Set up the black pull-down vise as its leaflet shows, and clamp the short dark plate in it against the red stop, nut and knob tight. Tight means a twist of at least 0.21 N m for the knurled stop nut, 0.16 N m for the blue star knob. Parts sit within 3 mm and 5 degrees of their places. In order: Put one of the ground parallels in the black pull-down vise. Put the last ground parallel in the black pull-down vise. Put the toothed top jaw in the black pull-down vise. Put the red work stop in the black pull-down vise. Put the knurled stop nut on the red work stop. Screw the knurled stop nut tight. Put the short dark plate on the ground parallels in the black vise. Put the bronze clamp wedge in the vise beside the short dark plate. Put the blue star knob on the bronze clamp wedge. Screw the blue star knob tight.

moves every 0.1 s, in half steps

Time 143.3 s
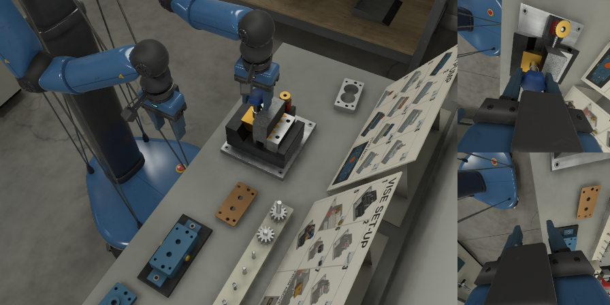C556 R451706407501600499586499449052e377672428 L504706427500600500584500445047e456666487

L502500500500616500500
L502500500500616500500
L502500500500616500500
L502500500500616500500
L504500500500616500500
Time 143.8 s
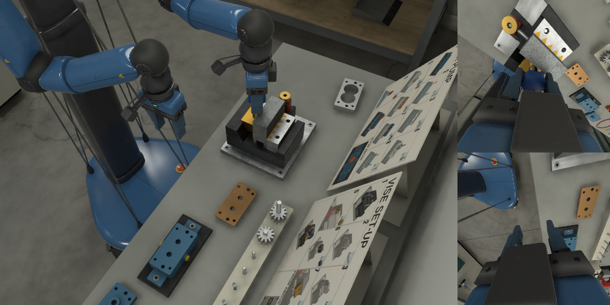C556 R451706407501600499586499449052e377672428 L504706427501600500488500401047e455666487

L504500500500616500500
L504500500500616500500
L504500500500616500500
L502500498500616500500
L502500498500616500500
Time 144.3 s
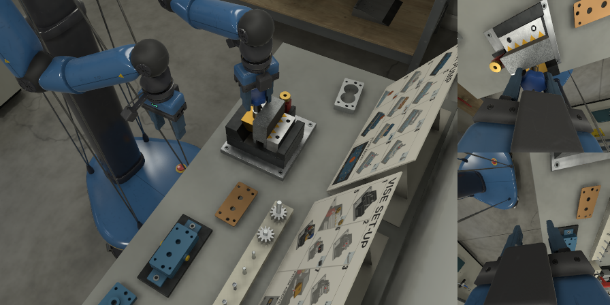C556 R451706407501600499586499449052e377672428 L504706427500600500410500456047e455666488

L502500498500616500500
L502500498500616500500
L502500498500616500500
L502500498500616500500
L500500498500616500500
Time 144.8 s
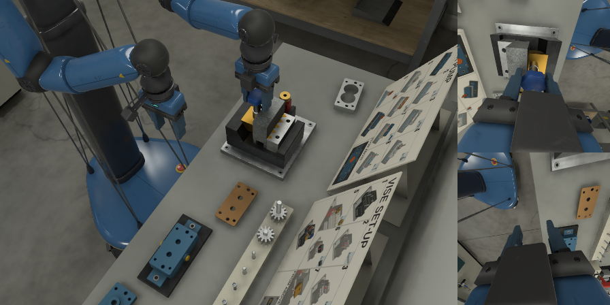C556 R451706407501600499586499449052e377672428 L504706427500600500428500569047e456666488

L500500498500616500500
L500500498500616500500
L500500498500616500500
L500500500500616500500
L500500500500608500500
